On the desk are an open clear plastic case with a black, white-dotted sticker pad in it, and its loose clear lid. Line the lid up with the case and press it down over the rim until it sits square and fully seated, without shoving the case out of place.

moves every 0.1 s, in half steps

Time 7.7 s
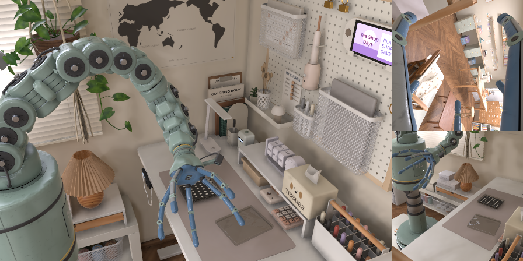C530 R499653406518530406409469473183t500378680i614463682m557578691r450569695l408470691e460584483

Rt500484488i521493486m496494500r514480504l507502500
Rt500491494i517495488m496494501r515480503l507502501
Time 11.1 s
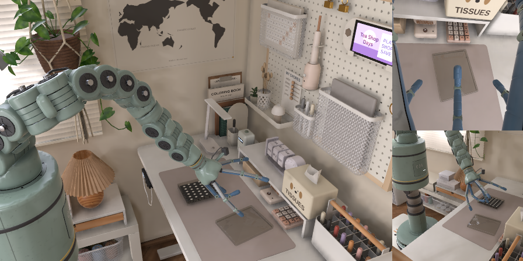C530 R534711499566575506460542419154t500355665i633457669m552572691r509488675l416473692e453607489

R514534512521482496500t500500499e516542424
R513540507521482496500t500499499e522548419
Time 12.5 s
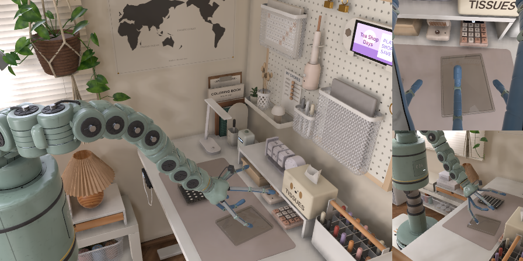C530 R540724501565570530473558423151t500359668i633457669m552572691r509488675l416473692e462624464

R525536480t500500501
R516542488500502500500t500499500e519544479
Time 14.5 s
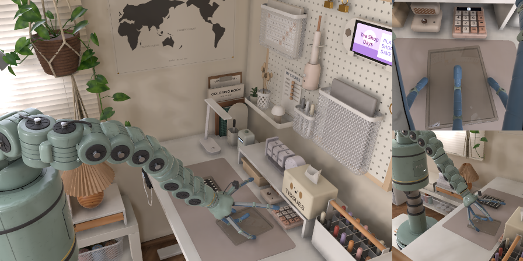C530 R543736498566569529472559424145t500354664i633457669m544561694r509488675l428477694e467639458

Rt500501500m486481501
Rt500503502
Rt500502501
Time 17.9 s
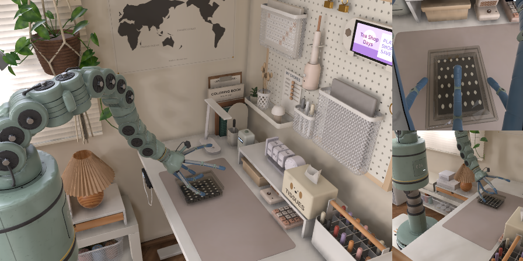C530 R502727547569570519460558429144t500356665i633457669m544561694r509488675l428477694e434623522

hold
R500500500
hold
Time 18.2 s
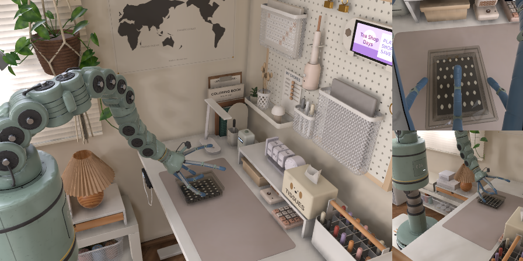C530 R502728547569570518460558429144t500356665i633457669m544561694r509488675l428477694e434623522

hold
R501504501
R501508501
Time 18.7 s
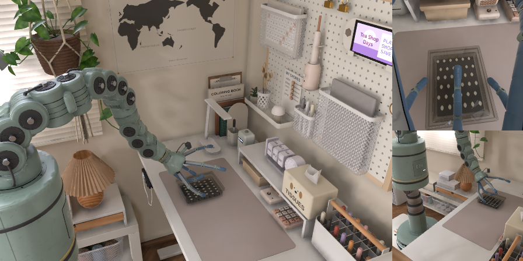C530 R503728547569570518460558429144t500356665i633457669m544561694r509488675l428477694e434624522

R500514500
R499514499
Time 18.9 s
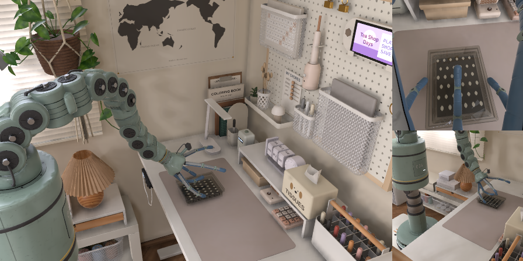C530 R503730547569570518460558429144t500356665i633457669m544561694r509488675l428477694e435626522

R499512499
R500512500
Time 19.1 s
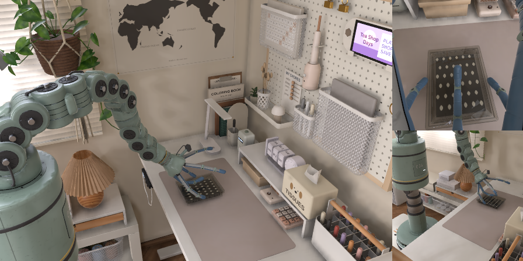C530 R502732547569570518460558429144t500356665i633457669m544561694r509488675l428477694e435627522

R500512500
R500510500
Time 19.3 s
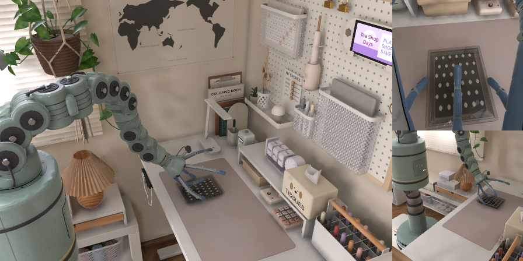C530 R502733547569570518460558429144t500356665i633457669m544561694r509488675l428477694e436628521

R501508501
R501508501
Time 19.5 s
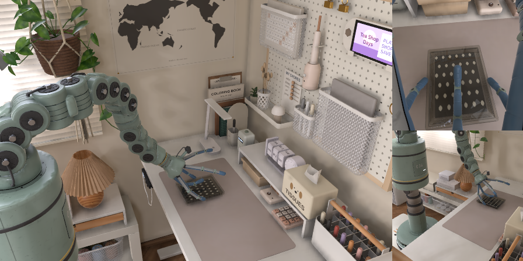C530 R502733547569570518460558429144t500356665i633457669m544561694r509488675l429477694e436629521

R500508500
hold
R500504500
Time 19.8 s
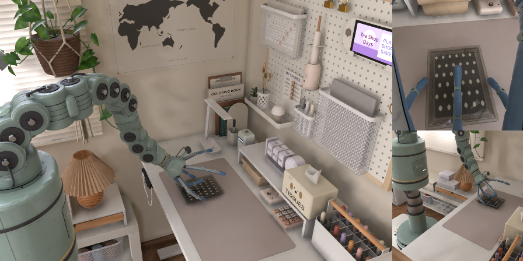C530 R502733547569570519461558429144t500356665i633457669m544561694r509488675l429477694e436629521

R500500500
hold
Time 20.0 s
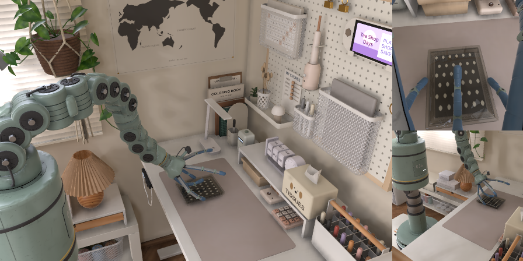C530 R502733547569570519460558429144t500356665i633457669m544561694r509488675l429477694e436628521

hold
Rt500501501m505507500l491497500
Rm501502502l498499502
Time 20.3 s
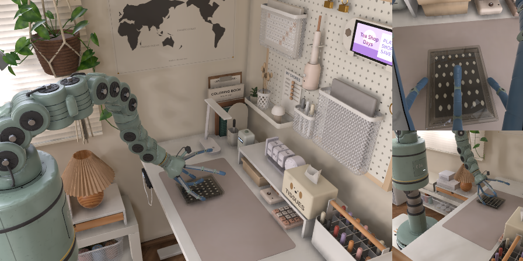C530 R502733547569570518460558429144t500356665i633457669m545561694r509488675l428477694e436628521

Rm499499503l501500503
Rt500501501m502503501l496499501
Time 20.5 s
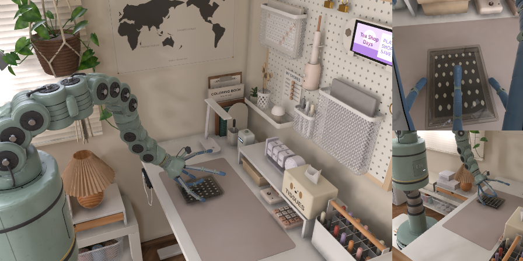C530 R502734547569570518460558429145t500357666i633457669m546563695r509488675l426476696e436629521

R503498500m507510499l488496498
Rt500501501m509513497l484495497
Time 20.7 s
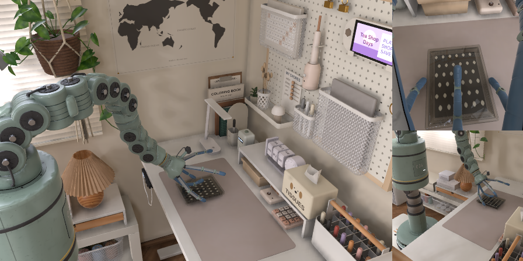C530 R502734547569570518460558429146t500357667i633457669m547564696r509488675l424475696e436629521

Rm509512497l485495496
Rm507510497l489497497
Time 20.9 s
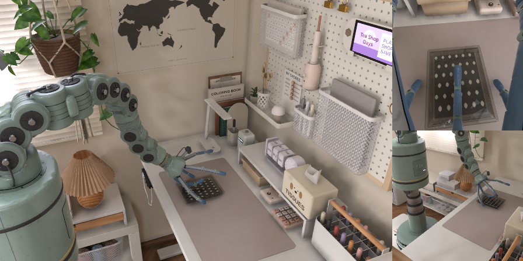C530 R503733547569570518460558429154t500358667i633457669m555575693r509488675l410471693e436629521

Rm504506498l494498498
hold
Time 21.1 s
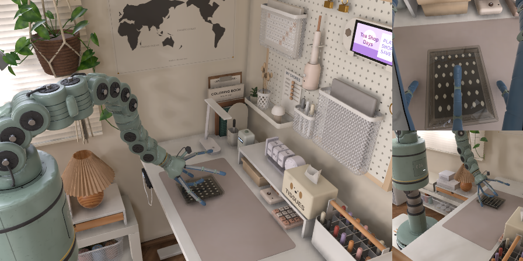C530 R503733547569570518460558429159t500358667i633457669m558580692r509488675l405469692e436629521

hold
Rt500500501
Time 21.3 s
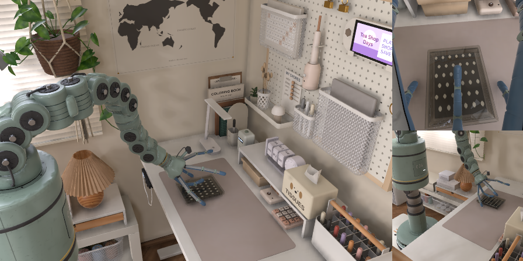C530 R503733547569570518460558429159t500358667i633457669m559581692r509488675l405469692e436629521

R499496501
R497480500t500499499
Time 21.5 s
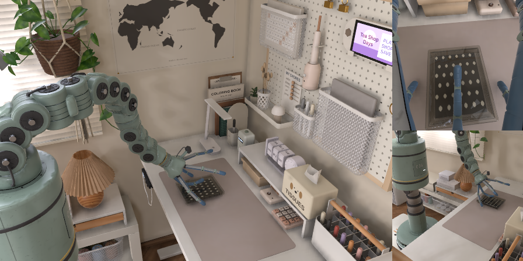C530 R502733547569570519460558429159t500358668i633457669m559581692r509488675l405469692e436628521

R493460498t500495496
R482438495
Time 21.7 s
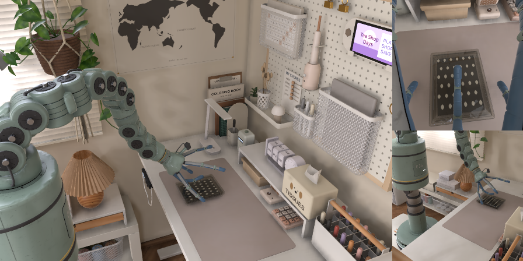C530 R502727547569569519461559429162t500354665i633457669m559581692r509488675l405469692e434625522

R468426492
R455420490t500498498
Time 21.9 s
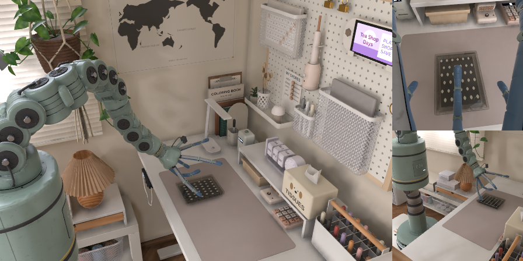C530 R498719546569569520461559429163t500353664i633457669m559581692r509488675l405469692e428617523

R447428487e407442524
R449446487e416456522
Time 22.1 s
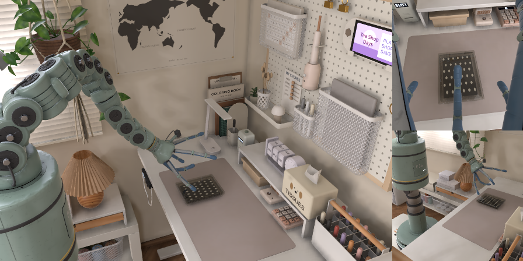C530 R492712544569569520461559429164t500352663i633457669m559581692r509488675l405469692e417611524

R459464489497502500500e440472521
R478482494e470484515
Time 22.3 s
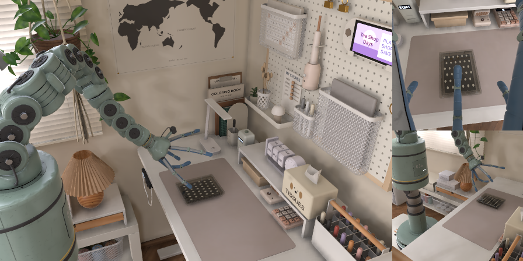C530 R489709544569569520461559429164t500351662i633457669m559581692r509488675l405469692e410608525

hold
hold
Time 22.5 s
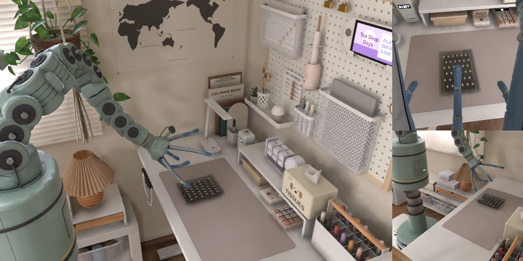C530 R488708543569569519461558429164t500351662i633457669m559581692r509488675l405469692e409608526

R497500500
hold
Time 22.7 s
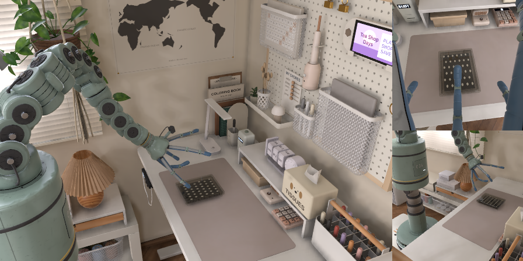C530 R488708543569570519461558429164t500351662i633457669m559581692r509488675l405469692e409607526

hold
hold
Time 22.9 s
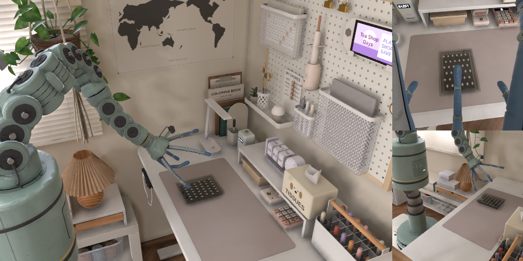C530 R488708543569570518461558429164t500351662i633457669m559581692r509488675l405469692e409607526

hold
hold
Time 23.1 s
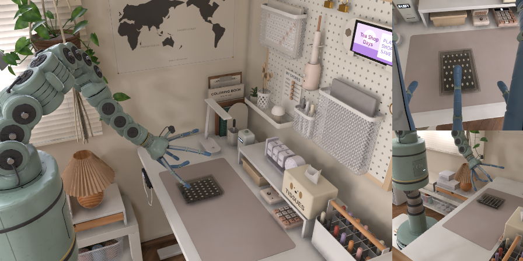C530 R488708543569570518461558429164t500351662i633457669m559581692r509488675l405469692e409607526

hold
hold
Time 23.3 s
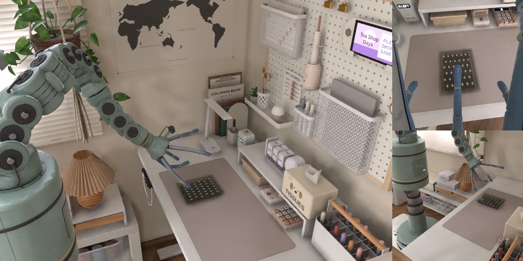C530 R488708543569570518461558429164t500351662i633457669m559581692r509488675l405469692e409607526

done
